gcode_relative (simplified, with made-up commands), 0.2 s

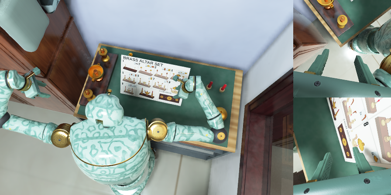R 367 -376 191, 14 35 -92, 93 -36 0, 47. L 342 311 410, 13 -29 -95, -92 -40 0, 58. Base. Camera -115 -197 1444, 35 0 -94, -6 -100 -2

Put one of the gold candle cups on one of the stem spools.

T1 G91 G1 X-25.7 Y-37.3 Z-14.0 A0.5 B-0.3 C-0.5 S47.1
